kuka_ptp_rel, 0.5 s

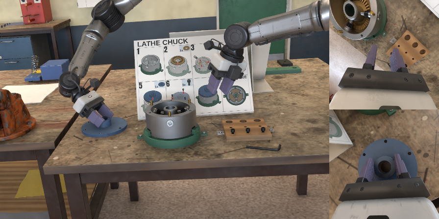R joints 39 50 -73 56 -49 66 -120, 455 -379 36, -7 74 -67, 100 9 0, 48. L joints 67 30 -106 115 -124 53 -32, 369 14 158, 2 -39 -92, -81 53 -25, 36. Torso joints 518. Base. Camera 1381 437 499, -80 -49 -34, -50 86 -7

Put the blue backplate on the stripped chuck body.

R: PTP_REL {A1 0.06, A2 -0.21, A3 -0.01, A4 -0.31, A5 -0.09, A6 0.13, A7 -0.10}
R: GRIP(37.9)
L: PTP_REL {A1 5.87, A2 8.00, A3 -13.57, A4 6.23, A5 -4.61, A6 5.30, A7 -24.13}
